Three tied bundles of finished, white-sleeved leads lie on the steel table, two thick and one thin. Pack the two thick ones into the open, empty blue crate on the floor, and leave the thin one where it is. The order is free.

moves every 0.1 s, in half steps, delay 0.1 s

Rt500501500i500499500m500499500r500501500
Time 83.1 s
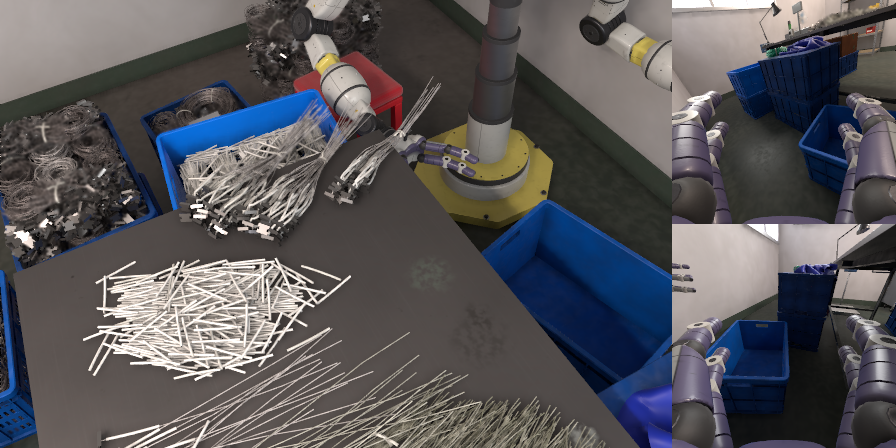C550 R555848576565507425425495434202t529383735i529616735m471616735r471384735e452805741 L761836558478507403406523523202t529617735i529383734m471383734r471617734e711823735

R513496499504502502500t500512500i500488500m500488500r500512500
R538490497507506505500
R568480492512510507500t500510499i500489499m500489499r500511499
R591470490517512511500t500506499i500490499m500490499r500510499
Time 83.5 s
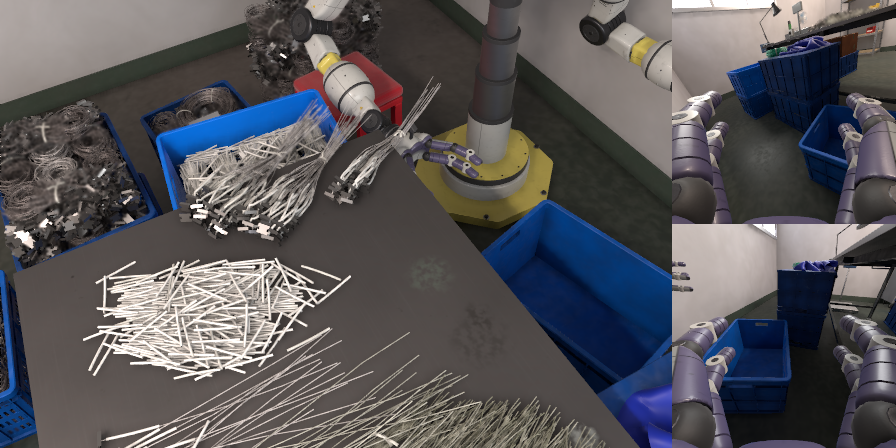C550 R562846574562512422422496437182t529396735i529604735m471604735r471396735e452805738 L761835558478507403406523523202t529617735i529383734m471383734r471617734e711823735

R603464493521514513500t500505500i500489500m500489500r500511500
R601462497521516513500t500506500i500488500m500488500r500512500e493488397
R601456497521516513500t500507500i500487500m500487500r500512500
R600448494521516513500t500508500i500488500m500488500r500512500
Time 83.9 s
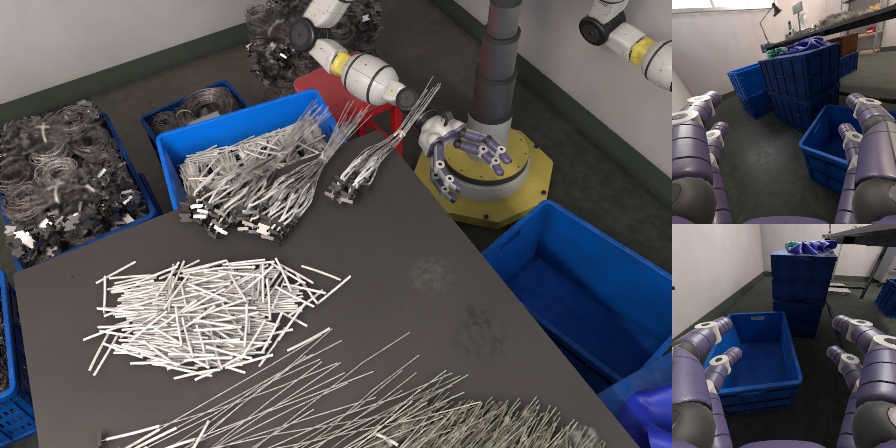C550 R583838573549529418415497448160t529404734i529589734m471589734r471411734e453805719 L761836558478507403406523523202t529617735i529383734m471383734r471617734e711823735

R596442495521516511500t500508500i500488500m500488500r500512500e566524395
R591432495519518510500t500509500i500488500m500487500r500512500e589532396
R574420494518520510500t500509500i500488500m500488500r500512500e603532400
R559406494518522508500t500510500i500489500m500489500r500512500e612528404
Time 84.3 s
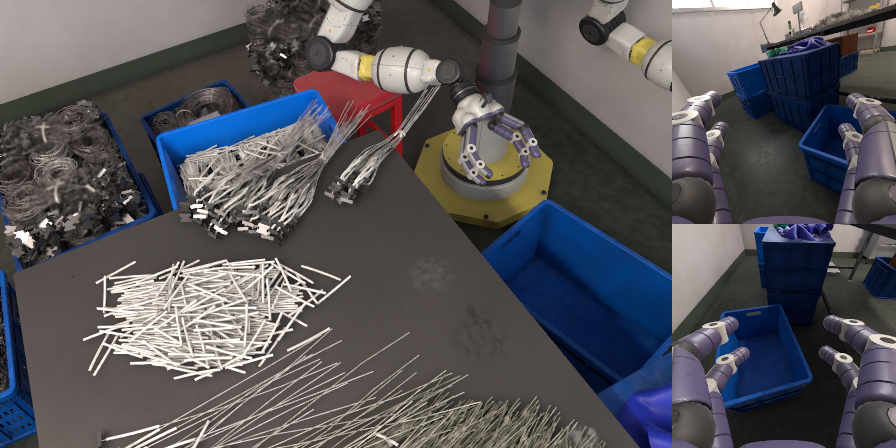C550 R601825572534543417408496460134t529415734i529574734m471574734r471425734e471812699 L761836558478507403406523523202t529617735i529383734m471383734r471617734e711823735

R535396493517522505500t500510500i500495500m500495500r500505500e609516407
R510394491516520504500t500510500i500496500m500496500r500504500e594502411
R490394487514520502500t500510500r500502500e579492416
R473398482513518501500t500499500i500498500m500498500e563484422
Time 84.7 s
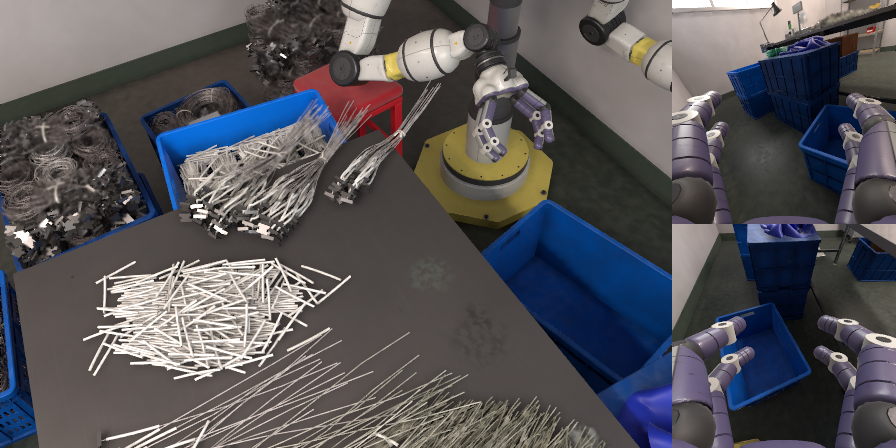C550 R604805571523552418404497472117t529426734i529568734m471568734r471432734e486814685 L761835558478507403406523523202t529617735i529383734m471383734r471617734e711823735

R459404478513516501500t500506500i500486499m500487499r500514499e547478429
R448412474512516498500i500499500m500499500r500501500e535474432
R438414467510518498500t500510500i500491500m500491500r500509500e525468437
R430422464510516498500t500502500i500507501m500506501r500493501e517466440
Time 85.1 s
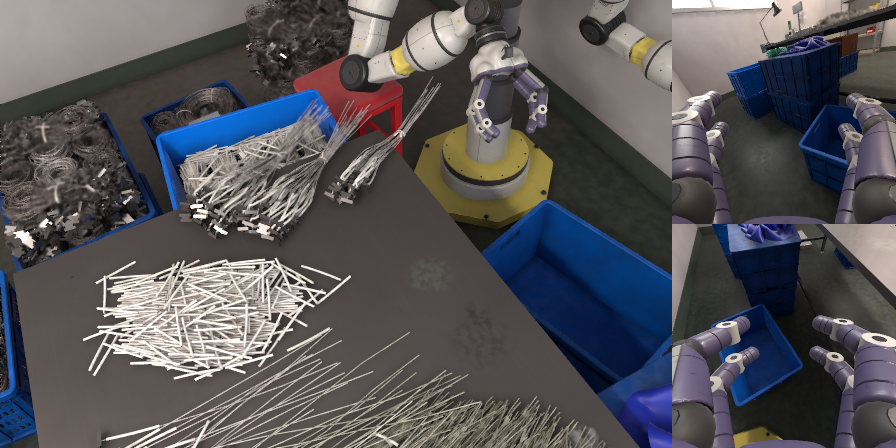C550 R593784567514560421401501483103t529434734i529562734m471562734r471438734e496808667 L761836558478507403406523523202t529617735i529383734m471383734r471617734e711823735

R425426462512514497500i500505500r500495500e509464443
R424436459512514497500e502462449
R416438456510516498500e497460451
R415444455510516498500e493460456
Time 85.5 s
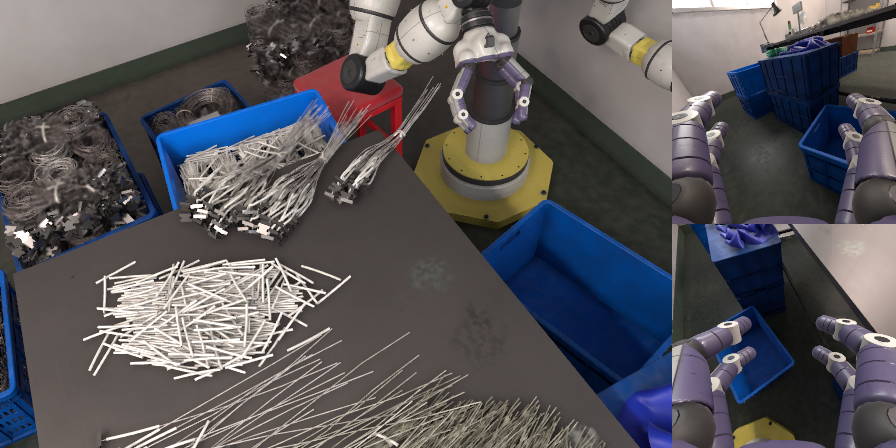C550 R576770559510566426400506492107t529434734i529567734m471566735r471433734e496800657 L761835558478507403406523523202t529617735i529383734m471383734r471617734e711823735

R412450456510514496500e488462460
R408452455512514497500e483460463
R403458457512514497500e480460465
R406464460512514497500e453446467
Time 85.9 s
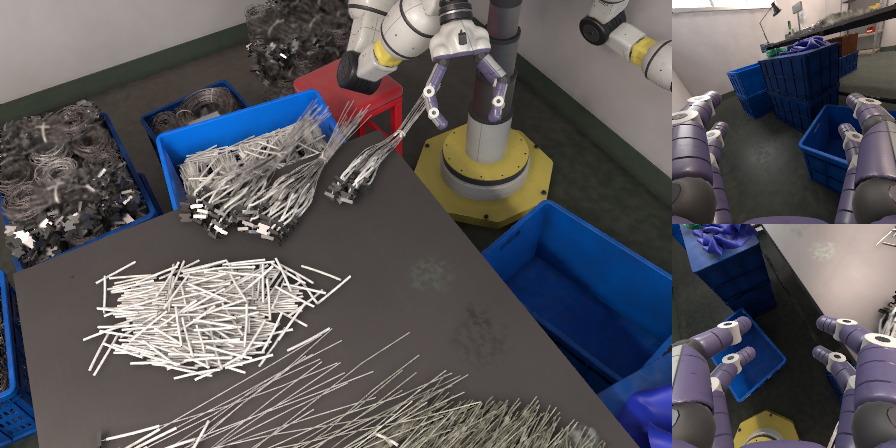C550 R557760551507573432401510501107t529434734i529567734m471566735r471433734e492792649 L761835558478507403406523523202t529617735i529383734m471383734r471617734e711823735

R405468462512516497500e410422471
R398472464512516497500e383404479
R397476467513514495500e375398493
R398480470516512494500e379398503
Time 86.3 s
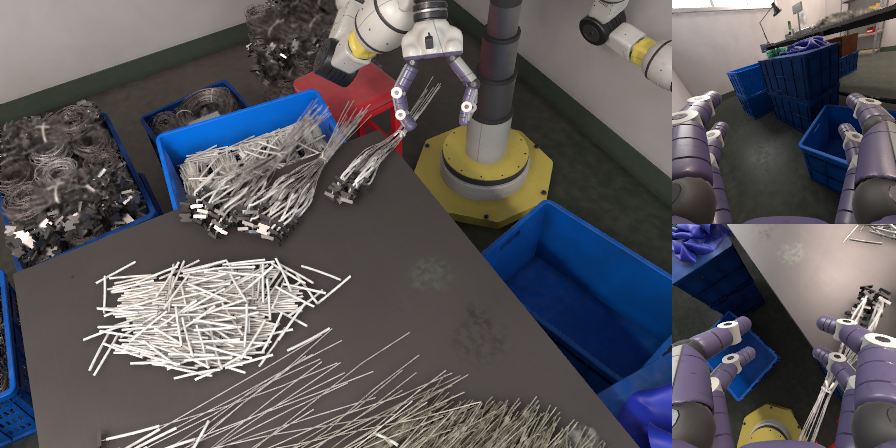C550 R536755544501580439402512513108t529434734i529567734m471566735r471433734e470773645 L761836558478507403406523523202t529617735i529383734m471383734r471617734e711823735

R397484472516512494500e386396513
R397490476516514494500e393398522
R390494478516514492500e409408527
R389498479516514492500e425418529
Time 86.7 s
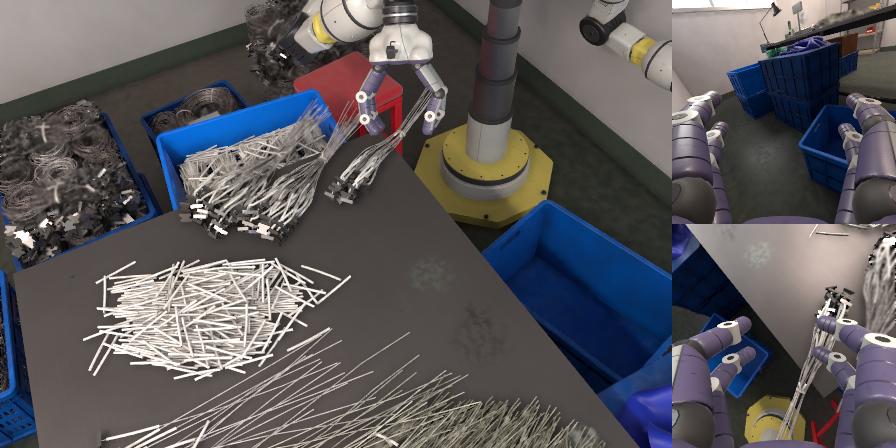C550 R513753539498587450404513526108t529434734i529567734m471566735r471433734e449752647 L761835558478507403406523523202t529617735i529383734m471383734r471617734e711823735

R393504481518514494500e449442522
R392508483517516496500e455444520
R396514484517516496500e463448517
R394516484516518498500e474458511
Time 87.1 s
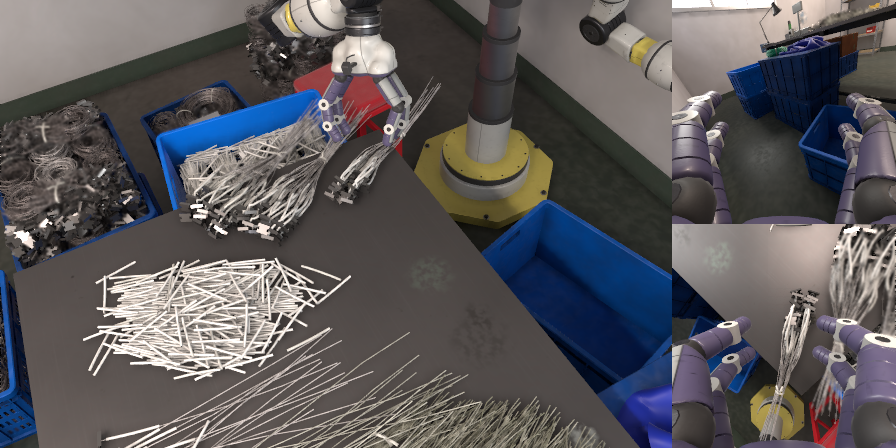C550 R490755536496593463408511538108t529434734i529567734m471566735r471433734e439739651 L761836558478507403406523523202t529617735i529383734m471383734r471617734e711823735

R398522485517518501500e476454510
R400528486516516503500e480454507
R403526487514516502500e488466502
R420526490512514503500e500486496
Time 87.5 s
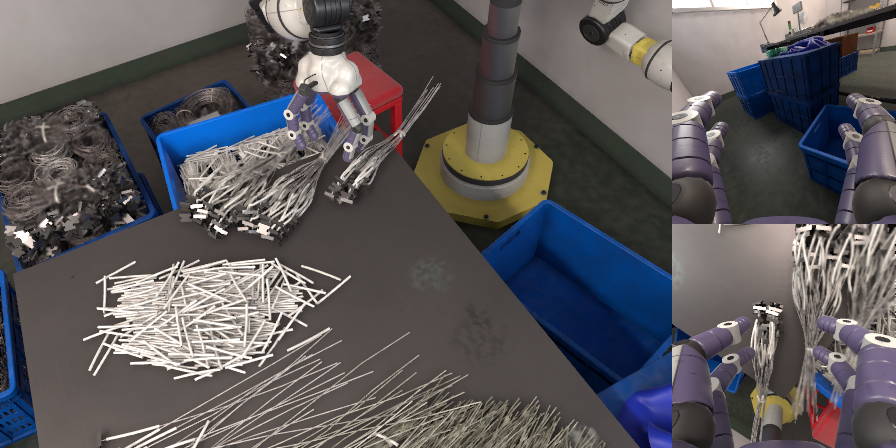C550 R469760533493597477414506550108t529434734i529567734m471566735r471433734e436730652 L761835558478507403406523523202t529617735i529383734m471383734r471617734e711823735

R437524491510512506500e502488494
R453518493507510505500
R471512497504506506500
R487508499500502504500
